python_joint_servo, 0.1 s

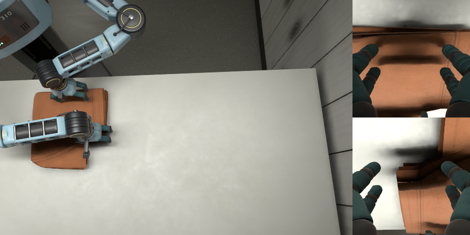R joints 80 7 -87 71 -101 89 8, 501 18 73, 0 -1 -100, -56 -83 1, 79, tips 18 -48 131, 19 48 131, -19 59 129, -19 -52 130. L joints 77 28 -90 124 -104 91 153, 316 34 76, 0 0 -100, 56 83 1, 83, tips 19 48 131, 19 -51 131, -19 -55 130, -19 52 131. Torso joints 648. Base. Camera 820 158 1188, -18 12 -98, 59 81 0
right.servo_j([1.389, 0.123, -1.515, 1.245, -1.756, 1.550, 0.144])
right.gripper.move(0.079)
right.move_thumb(0.018, -0.048, 0.131)
right.move_index(0.019, 0.048, 0.131)
right.move_middle(-0.019, 0.059, 0.129)
right.move_ring(-0.019, -0.052, 0.130)
left.servo_j([1.341, 0.484, -1.579, 2.171, -1.810, 1.596, 2.663])
left.gripper.move(0.083)
left.move_thumb(0.019, 0.048, 0.131)
left.move_index(0.019, -0.051, 0.131)
left.move_middle(-0.019, -0.055, 0.130)
left.move_ring(-0.019, 0.052, 0.131)
torso.move(0.648)
base.move(0.000, 0.000, 0.000)

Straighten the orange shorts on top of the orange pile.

right.servo_j([1.427, 0.172, -1.488, 1.296, -1.726, 1.594, 0.133])
right.gripper.move(0.080)
right.move_middle(-0.019, 0.050, 0.131)
right.move_ring(-0.019, -0.049, 0.131)
left.servo_j([1.374, 0.533, -1.535, 2.202, -1.751, 1.626, 2.639])
left.gripper.move(0.082)
left.move_index(0.019, -0.050, 0.131)
left.move_middle(-0.019, -0.049, 0.131)
left.move_ring(-0.019, 0.049, 0.131)
